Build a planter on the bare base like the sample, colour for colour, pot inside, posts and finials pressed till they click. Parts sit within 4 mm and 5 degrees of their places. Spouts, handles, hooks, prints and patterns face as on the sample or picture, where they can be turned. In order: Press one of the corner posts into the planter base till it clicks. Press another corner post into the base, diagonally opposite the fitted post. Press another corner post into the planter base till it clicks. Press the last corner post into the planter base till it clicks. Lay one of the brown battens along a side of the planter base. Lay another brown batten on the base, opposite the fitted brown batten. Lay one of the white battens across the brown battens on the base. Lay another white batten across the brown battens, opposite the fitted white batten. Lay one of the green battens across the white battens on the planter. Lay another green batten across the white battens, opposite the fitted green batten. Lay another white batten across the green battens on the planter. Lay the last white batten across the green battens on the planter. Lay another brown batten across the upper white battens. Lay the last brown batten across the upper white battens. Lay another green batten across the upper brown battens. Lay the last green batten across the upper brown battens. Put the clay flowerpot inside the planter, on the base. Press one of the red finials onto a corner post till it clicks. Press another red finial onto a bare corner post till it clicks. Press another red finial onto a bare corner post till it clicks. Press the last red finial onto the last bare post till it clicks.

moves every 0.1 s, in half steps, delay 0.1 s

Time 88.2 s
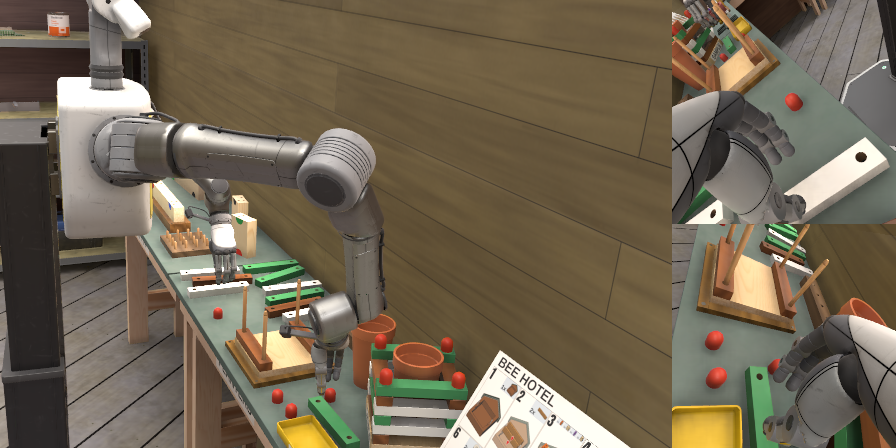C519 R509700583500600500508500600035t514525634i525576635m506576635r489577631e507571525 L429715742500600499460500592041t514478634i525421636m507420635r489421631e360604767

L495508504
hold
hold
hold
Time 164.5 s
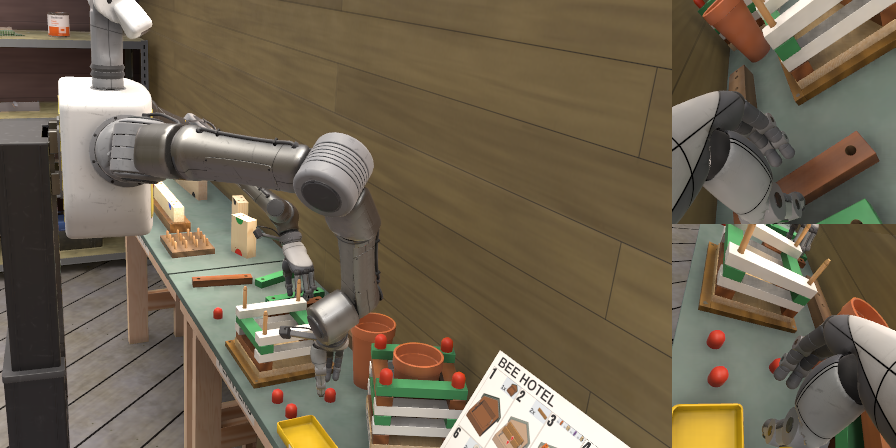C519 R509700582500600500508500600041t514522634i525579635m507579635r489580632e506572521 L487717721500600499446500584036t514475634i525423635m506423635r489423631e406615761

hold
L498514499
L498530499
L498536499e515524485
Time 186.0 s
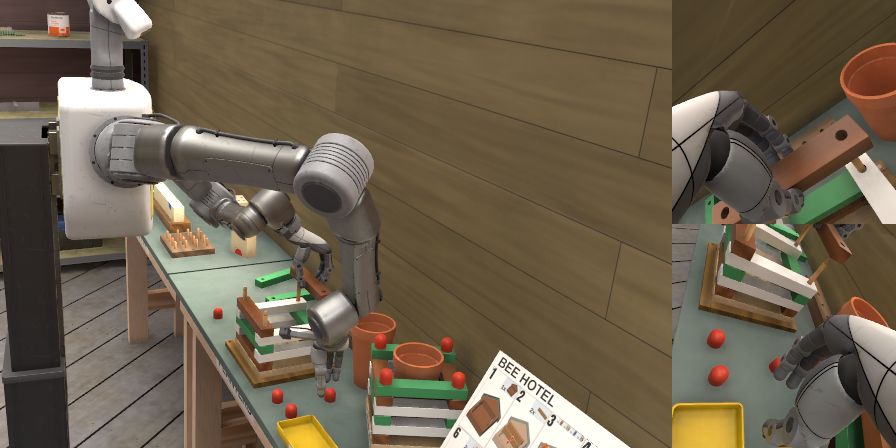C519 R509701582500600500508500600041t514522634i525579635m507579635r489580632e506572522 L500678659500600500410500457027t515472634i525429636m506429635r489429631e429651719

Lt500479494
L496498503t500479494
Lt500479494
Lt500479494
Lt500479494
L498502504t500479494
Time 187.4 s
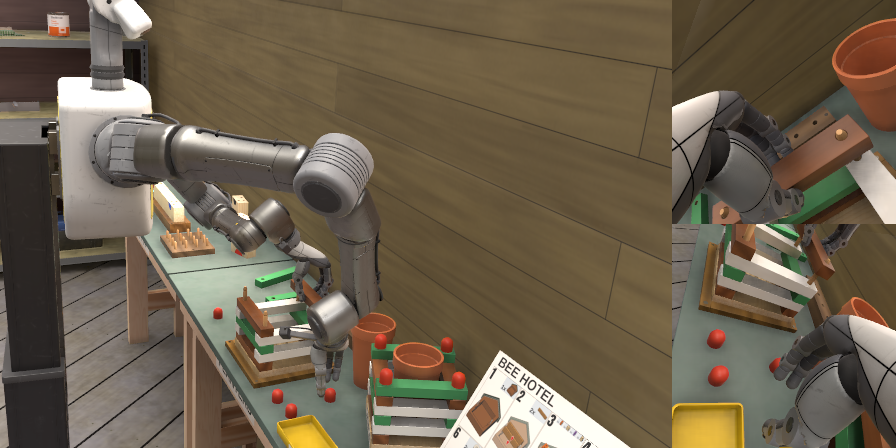C519 R509700582500600500508500600041t514522634i525579635m507579635r489580632e506572522 L500690660500600500409500458027t515472634i525429636m506429635r489429631e424654720

L497532501t500479494
L497512501t500488497i499507498m500502499r500501500
L497504501t500499500i500501500m500501500r500501500
L497500501t500501500i500499500m500499500r500499500
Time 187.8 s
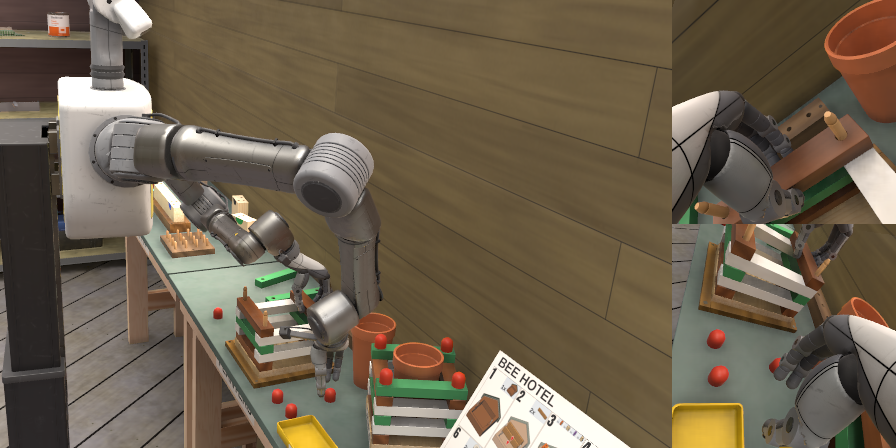C519 R509700582500600500508500600041t514522634i525579635m507579635r489580632e506572522 L500695660500600499409500458028t515473634i525429636m506429635r489429631e422655719

hold
Lt500500499i500499500m500499500r500498500
Li500499500m500499500
Lt499504500i500495500m500496500r500496500
Lt499506500i500493499m500494500r500494500
Lt499504501i500494500r500494500
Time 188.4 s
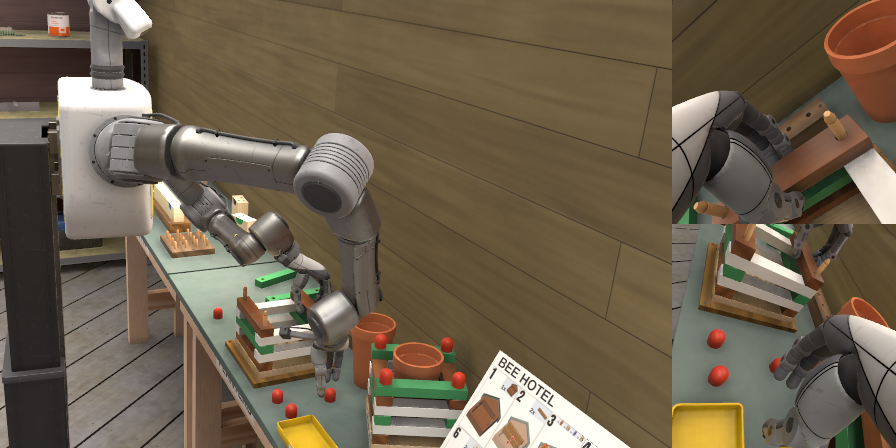C519 R509701582500600500508500600041t514522634i525579635m507579635r489580632e506572522 L500695660500600499409500458035t514476634i525425636m506425635r489425631e422655719

Lt500501500i500497500m500497500
Lt500499500
hold
Lt500499500
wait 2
L497470501
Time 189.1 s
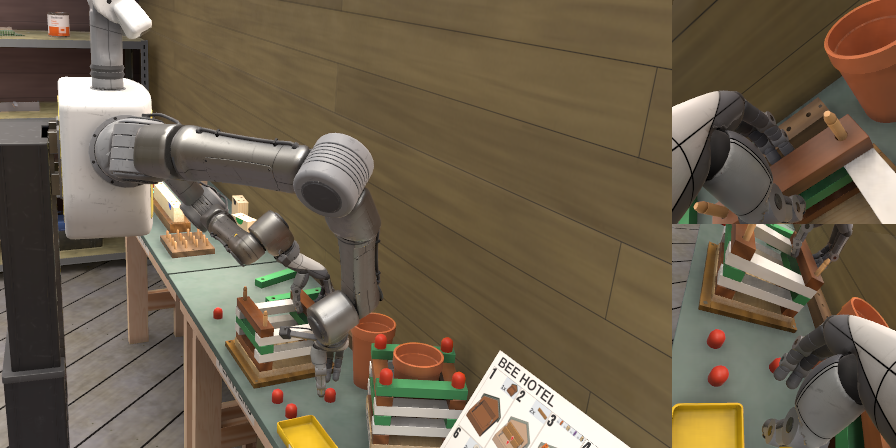C519 R509700582500600500508500600041t514522634i525579635m507579635r489580632e506572522 L500695660500600499409500458041t514478634i525420636m506421635r489420631e422655719

L496438503e521482507
L496408507500502500500e530470516
L494400519500506500500
L486418551502516501500
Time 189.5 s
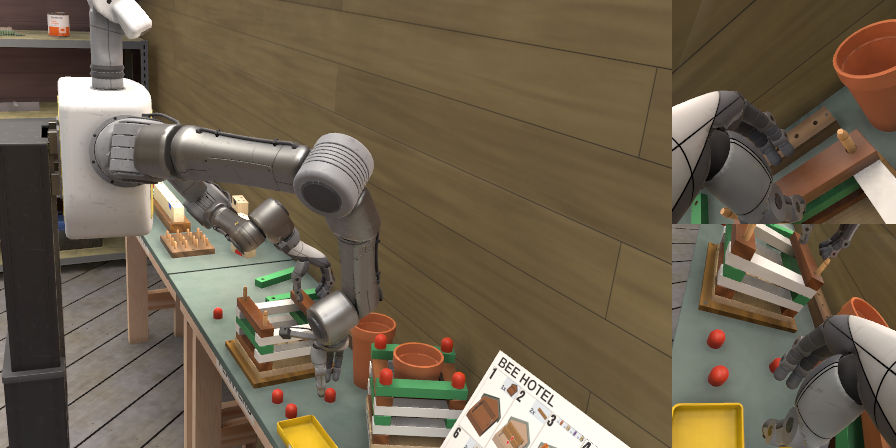C519 R509700582500600500508500600041t514522634i525579635m507579635r489580632e506572522 L500682660500600499409500459041t514478634i525420636m506421635r489420631e426651722

L478452583502526501500
L472492606500530500500
L471522612500532500500e409452605
L471538609500532500500e402448597
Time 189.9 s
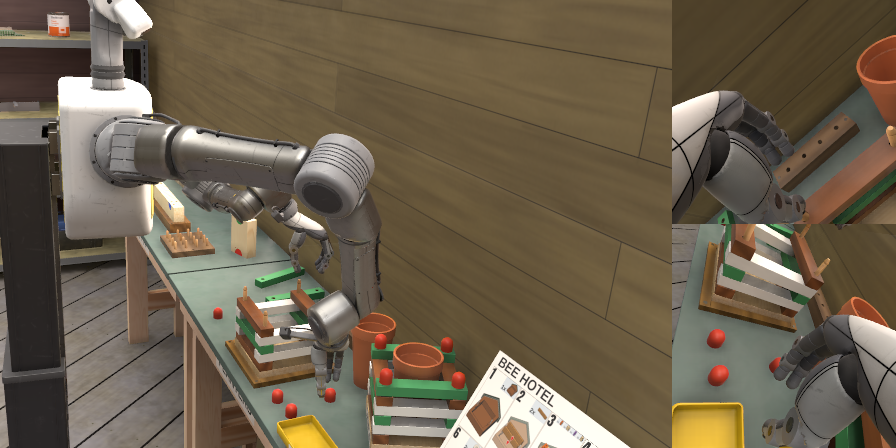C519 R509700582500600500508500600041t514522634i525579635m507579635r489580632e506572522 L496675677500600500403500476041t514478634i525420636m506421635r489420631e413642742

L472542607500532500500e404444585
L472542606498532499500e406442572
L473542608498532499500e415436561
L473542608500530500500e429432552
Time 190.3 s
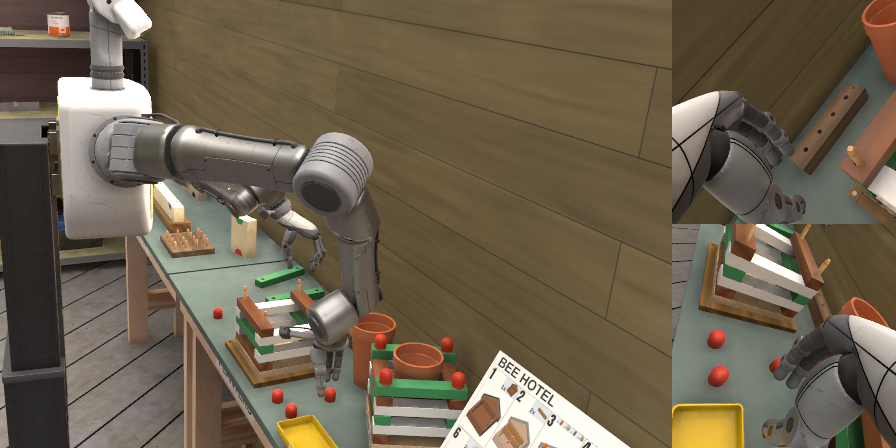C519 R509700582500600500508500600041t514522634i525579635m507579635r489580632e506572522 L490684699500600500400500499041t514478634i525420636m506421635r489420631e394630757

L472544607500530500500
L472544607500532500500
L473542608500532500500
L474542607500532500500
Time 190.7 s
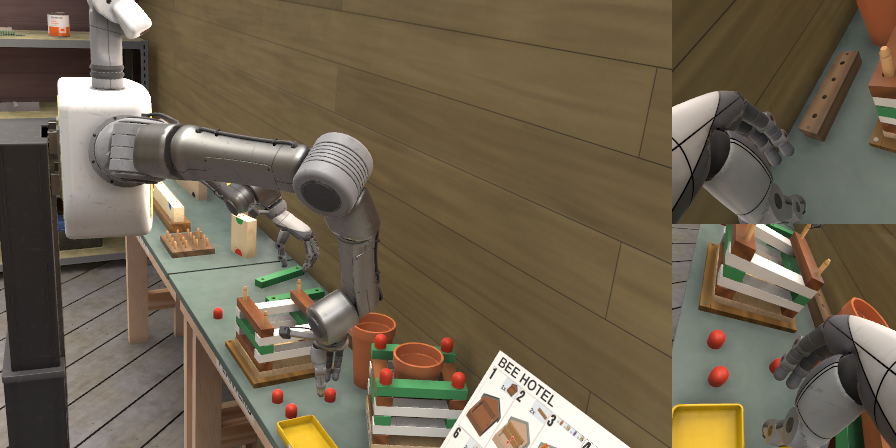C519 R509700582500600500508500600041t514522634i525579635m507579635r489580632e506572522 L485693721499600500402499522041t514478634i525420636m506421635r489420631e384616765

L474540602498530499500
L476534591498528499500
L481528578500524500500
L483526570502520501500
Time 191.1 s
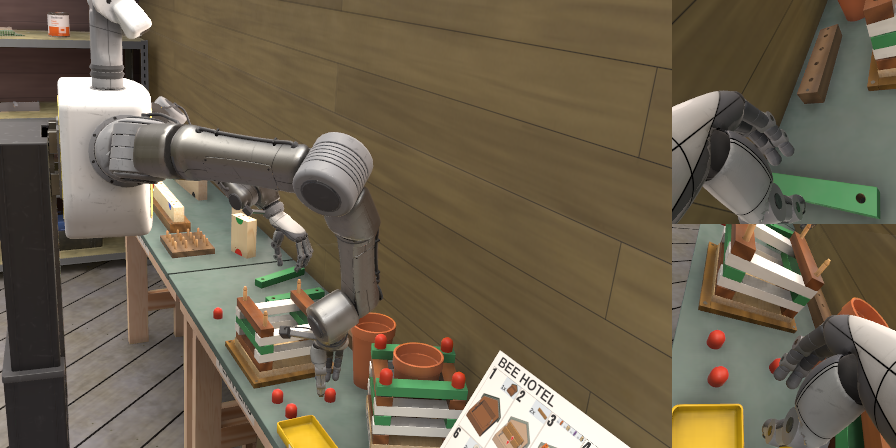C519 R509700582500600500508500600041t514522634i525579635m507579635r489580632e506572522 L480701741500600499409500542041t514478634i525420636m506421635r489420631e387601769

L483524566502518501500e554454502
L484522559502518501500e524494497
L485520553500518500500e498532495
L480524558499520502500e493554492
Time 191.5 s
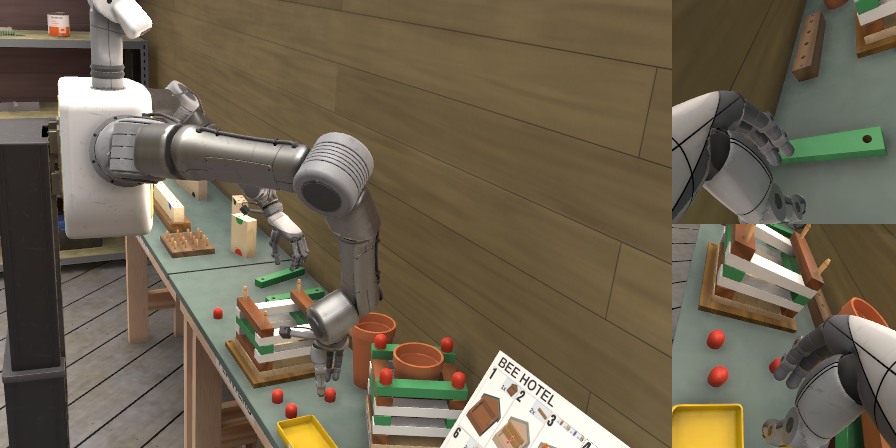C519 R509700582500600500508500600041t514522634i525579635m507579635r489580632e506572522 L477706755500600500415500553041t514478634i525420636m506421635r489420631e391598769

L478530579499526502500
L478536583500528500500
L481540565500522500500
L488534539502514501500
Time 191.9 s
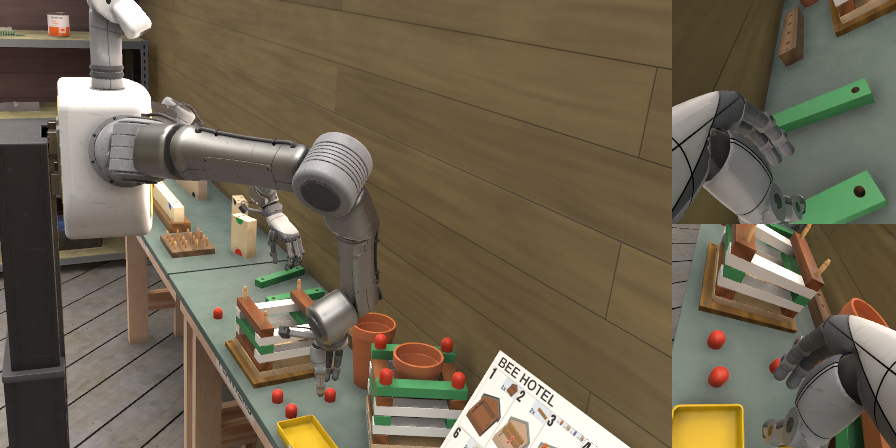C519 R508700582500600500508500600041t514522634i525579635m507579635r489580632e506572521 L473713770500600499425501567041t514478634i525420636m506421635r489420631e392611766

L494518515
hold
hold
hold
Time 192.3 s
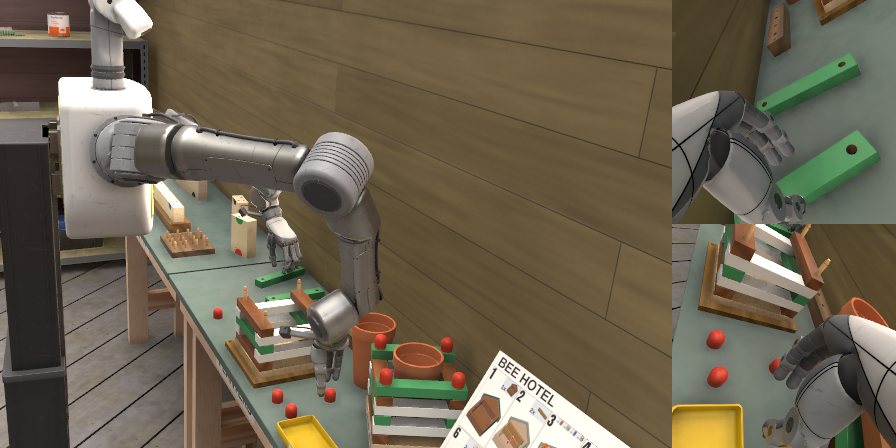C519 R509700582500600500508500600041t514522634i525579635m507579635r489580632e506572521 L472716774500600500428500570041t514478634i525420636m506421635r489420631e393614765

hold
hold
L499498497
L500498496
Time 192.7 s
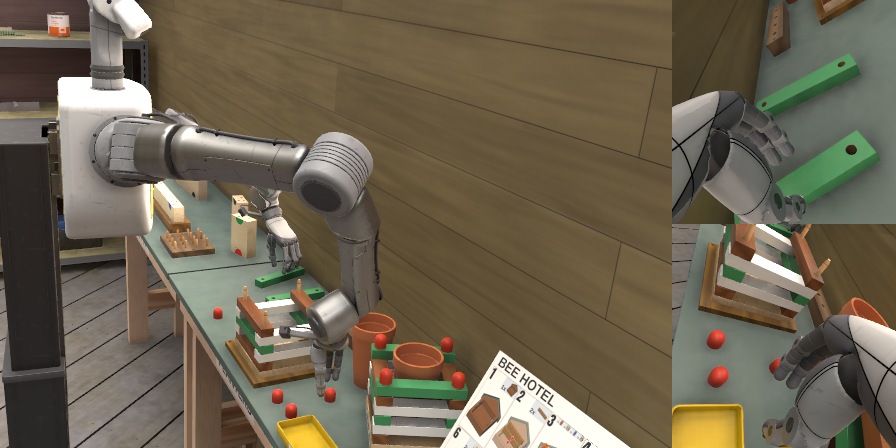C519 R509700582500600500508500600041t514522634i525579635m507579635r489580632e506572522 L473717774500600500428500570041t514478634i525420636m506421635r489420631e393613765

hold
L499496497
hold
L498498499
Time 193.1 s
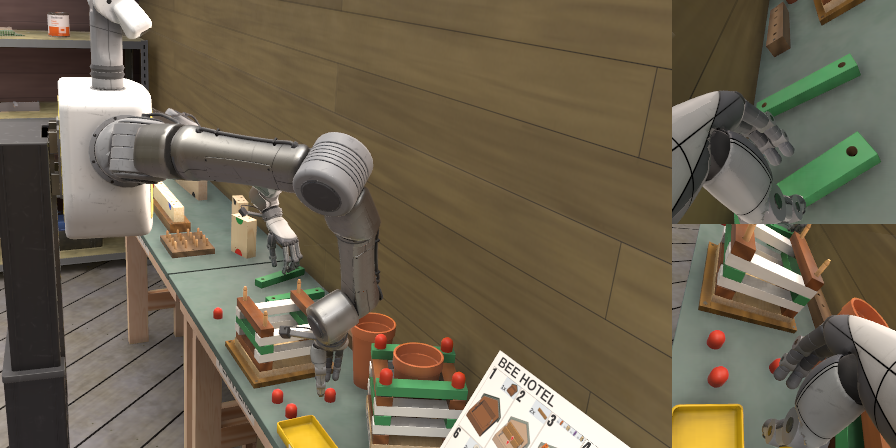C519 R509700582500600500508500600041t514522634i525579635m507579635r489580632e506572522 L473716773500600500428500570041t514478634i525420636m506421635r489420631e393613765

L498512499
L498528499
L498534499
L498530499
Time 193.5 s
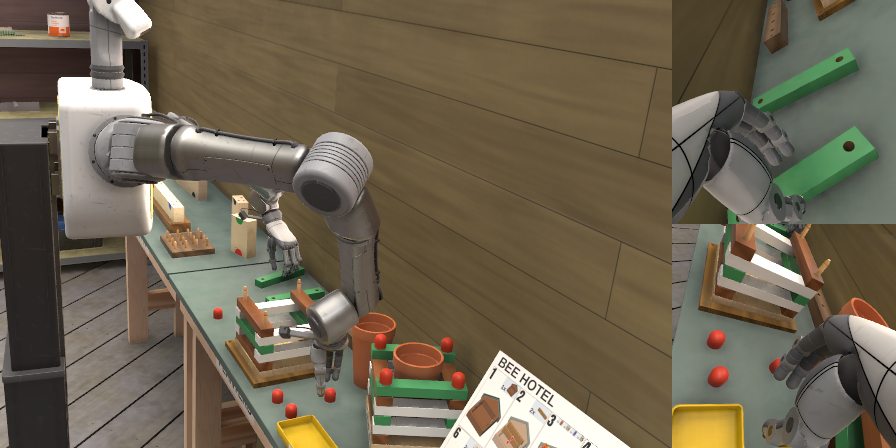C519 R509700582500600500508500600041t514522634i525579635m507579635r489580632e506572522 L473721774500600500428500570041t514478634i525420636m506421635r489420631e395617763

L498520499
L497510496
L498502499
hold
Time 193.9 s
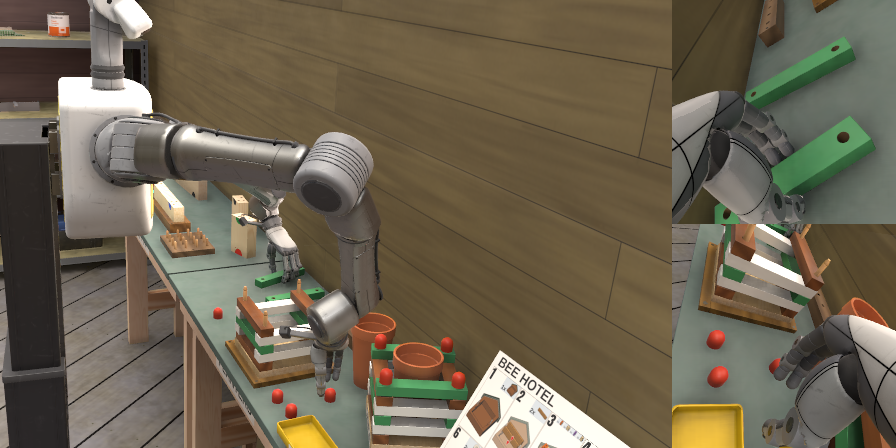C519 R509700582500600500508500600041t514522634i525579635m507579635r489580632e506572521 L473724774500600500428500570041t514478634i525420636m506421635r489420631e396620762

hold
Li500502500m500501500r500501500
Lt501496500i500505500m500504500r500504500
Li500506500m500505500r500505500
Lt501496500i500506500m500505500r500505500
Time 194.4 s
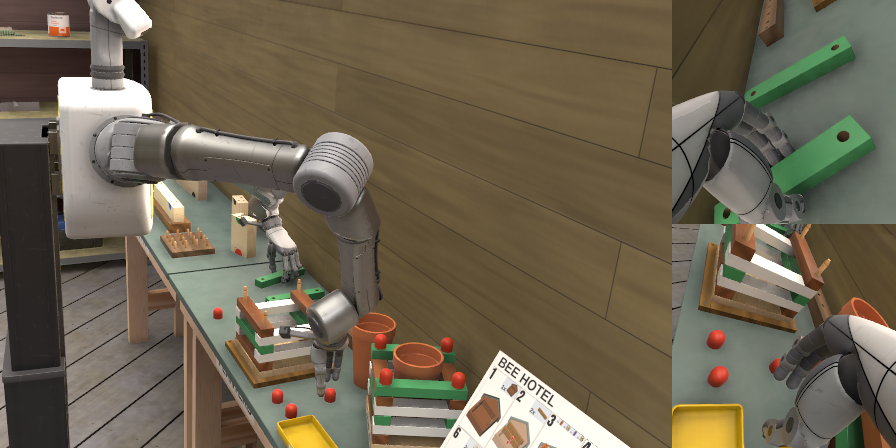C519 R509700582500600500508500600041t514522634i525579635m507579635r489580632e506572522 L473724774500600500428500570035t514475634i525425636m506424635r489424631e396620762

Lt501497500i500506500m500505500r500505500
Lt501497500i500506500m500505500r500505500
Lt500501500i500501500m500505500r500505500
Lt500497500i500503499m500500499r500506500
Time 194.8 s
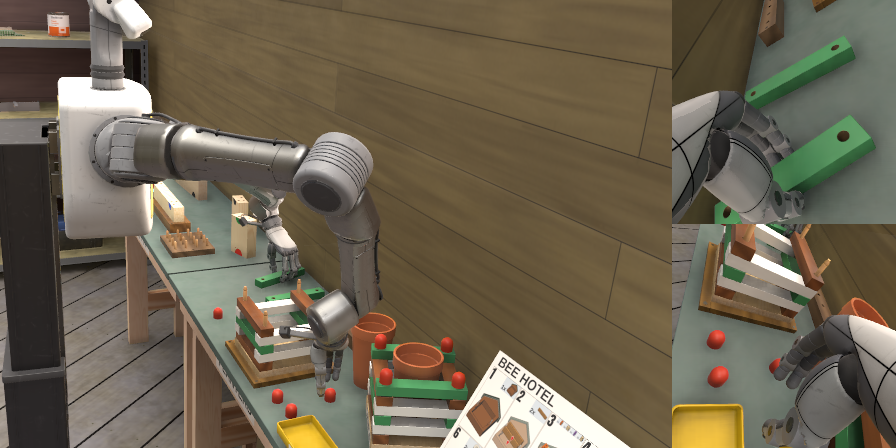C519 R509700582500600500508500600041t514522634i525579635m507579635r489580632e506572522 L473724774500600500428500570030t514475634i525429636m506429636r489429631e396620762

Lt501487497i499506498m500501499r500504500
Lt502478495i499511497m500502499r500502499
Lt502477493i498512496m500505498r500503499
Lt502477494i498513496m500506498
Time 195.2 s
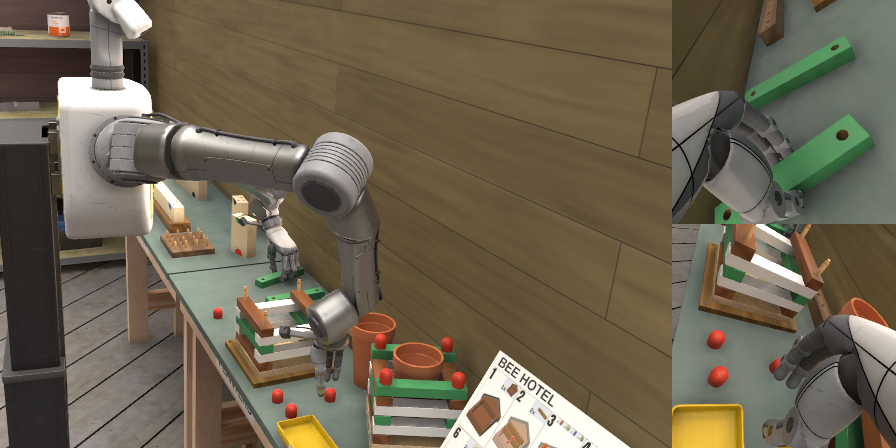C519 R509700582500600500508500600041t514522634i525579635m507579635r489580632e506572522 L473724774500600500428500570027t515473634i525430635m506429635r489430632e396620762

Lt502478494
Lt502478494
Lt502478494
L497496496t502478494
L497474494t502478494i499513496e500480509
L495448488t502478494e487456520
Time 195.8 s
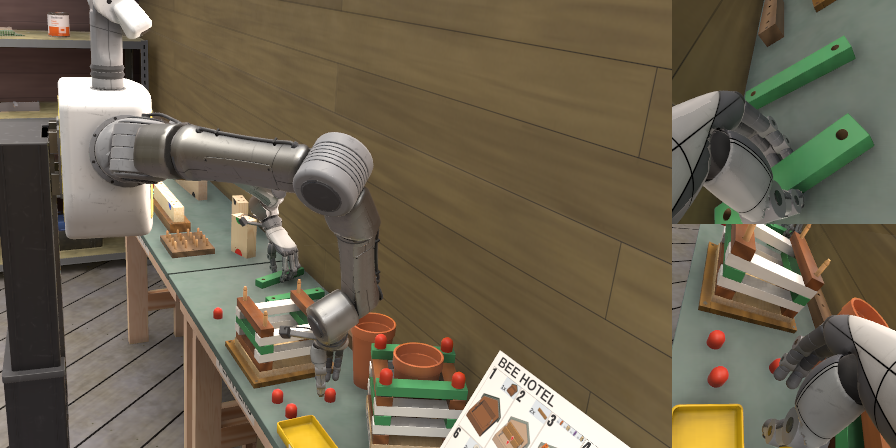C519 R509700582500600500508500600041t514522634i525579635m507579635r489580632e506572521 L473724773500600500428500570027t515473634i524430635m506430635r489430632e396619762

L490434460500504500500t502478494e470442527
L478442422498508499500t502478494e463442526
L469450397498510499500t502478494
L467452389498510499500t502478494
